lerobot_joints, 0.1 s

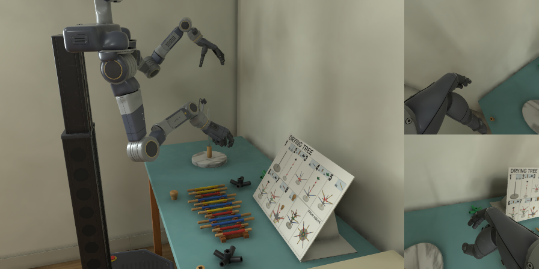R joints 19 15 -64 95 -18 -68 91, 494 9 161, 25 44 -87, 86 -51 -1, 43, tips 15 18 125, 24 75 125, 6 76 125, -10 41 66, -22 39 59. L joints 63 74 -45 95 62 -95 16, 518 364 470, 6 -5 -100, -100 -2 -6, 96, tips 15 12 123, 21 -106 124, 4 -106 125, -13 -107 122, -28 -104 102. Torso joints 690. Base. Camera 158 -1484 718, 15 94 -32, 99 -17 -3
{"right_j1.pos": 19.5, "right_j2.pos": 15.2, "right_j3.pos": -64.2, "right_j4.pos": 94.6, "right_j5.pos": -18.3, "right_j6.pos": -67.8, "right_j7.pos": 91.4, "right_grip.pos": 44, "right_thumb_x.pos": 15.0, "right_thumb_y.pos": 18.0, "right_thumb_z.pos": 124.8, "right_index_x.pos": 24.0, "right_index_y.pos": 75.4, "right_index_z.pos": 125.4, "right_middle_x.pos": 6.3, "right_middle_y.pos": 75.7, "right_middle_z.pos": 125.1, "right_ring_x.pos": -10.0, "right_ring_y.pos": 40.6, "right_ring_z.pos": 65.8, "right_little_x.pos": -21.6, "right_little_y.pos": 39.0, "right_little_z.pos": 59.1, "left_j1.pos": 62.8, "left_j2.pos": 74.2, "left_j3.pos": -44.7, "left_j4.pos": 95.0, "left_j5.pos": 62.4, "left_j6.pos": -95.3, "left_j7.pos": 15.6, "left_grip.pos": 100, "left_thumb_x.pos": 15.1, "left_thumb_y.pos": 12.0, "left_thumb_z.pos": 123.1, "left_index_x.pos": 21.1, "left_index_y.pos": -105.7, "left_index_z.pos": 124.2, "left_middle_x.pos": 4.0, "left_middle_y.pos": -106.2, "left_middle_z.pos": 125.3, "left_ring_x.pos": -12.5, "left_ring_y.pos": -106.9, "left_ring_z.pos": 121.5, "left_little_x.pos": -28.1, "left_little_y.pos": -104.4, "left_little_z.pos": 102.2, "t1.pos": 689.7, "forward.pos": 0.0, "left.pos": 0.0, "turn_left.pos": 0.0}

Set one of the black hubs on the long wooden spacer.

{"right_j1.pos": 27.2, "right_j2.pos": 11.2, "right_j3.pos": -64.2, "right_j4.pos": 97.8, "right_j5.pos": -21.0, "right_j6.pos": -68.7, "right_j7.pos": 89.7, "right_grip.pos": 44, "right_thumb_x.pos": 15.0, "right_thumb_y.pos": 18.1, "right_thumb_z.pos": 124.8, "right_index_x.pos": 23.9, "right_index_y.pos": 75.1, "right_index_z.pos": 125.4, "right_middle_x.pos": 6.3, "right_middle_y.pos": 75.2, "right_middle_z.pos": 125.1, "right_ring_x.pos": -10.0, "right_ring_y.pos": 40.3, "right_ring_z.pos": 65.2, "right_little_x.pos": -21.4, "right_little_y.pos": 38.9, "right_little_z.pos": 59.1, "left_j1.pos": 62.8, "left_j2.pos": 74.3, "left_j3.pos": -44.8, "left_j4.pos": 95.0, "left_j5.pos": 62.4, "left_j6.pos": -95.3, "left_j7.pos": 15.6, "left_grip.pos": 100, "left_thumb_x.pos": 15.1, "left_thumb_y.pos": 12.0, "left_thumb_z.pos": 123.1, "left_index_x.pos": 21.1, "left_index_y.pos": -105.7, "left_index_z.pos": 124.2, "left_middle_x.pos": 4.0, "left_middle_y.pos": -106.2, "left_middle_z.pos": 125.3, "left_ring_x.pos": -12.5, "left_ring_y.pos": -106.9, "left_ring_z.pos": 121.5, "left_little_x.pos": -28.1, "left_little_y.pos": -104.4, "left_little_z.pos": 102.2, "t1.pos": 689.6, "forward.pos": 0.1, "left.pos": 0.0, "turn_left.pos": 0.0}
